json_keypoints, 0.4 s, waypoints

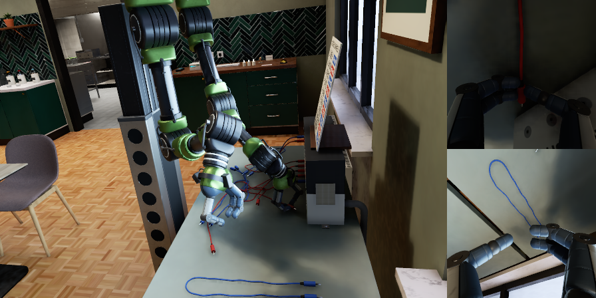R 320 -538 211, 15 -6 -99, 47 88 2, 24, tips 0 -21 129, 12 20 130, -12 20 131. L 455 -150 9, 12 -6 -99, 78 63 5, 5, tips 0 11 127, 12 -10 129, -12 -11 130. Base. Camera 510 -1214 679, -24 90 -36, 97 21 -11
{"right": {"points": [302.4, -531.2, 329.6, 309.9, -557.4, 210.6, 330.6, -518.3, 211.5], "thumb": [0.0, -21.1, 129.3], "index": [11.5, 20.2, 130.4], "middle": [-11.5, 20.2, 130.5]}, "left": {"points": [441.3, -142.4, 128.1, 465.1, -142.3, 9.9, 445.8, -157.9, 8.6], "thumb": [0.0, 11.4, 126.5], "index": [11.5, -10.3, 128.6], "middle": [-11.5, -10.8, 130.1]}, "base": [0.0, 0.0, 0.000]}

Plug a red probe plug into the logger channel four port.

{"right": {"points": [302.2, -531.3, 329.3, 309.6, -557.7, 210.3, 330.5, -518.3, 211.3], "thumb": [0.0, -21.4, 130.0], "index": [11.5, 20.5, 130.5], "middle": [-11.5, 20.5, 130.6]}, "left": {"points": [436.7, -141.9, 134.4, 458.6, -143.3, 16.0, 443.0, -155.9, 15.0], "thumb": [0.0, 4.2, 123.1], "index": [11.5, -5.3, 126.5], "middle": [-11.5, -2.8, 126.0]}, "base": [-0.2, -0.1, 0.000]}
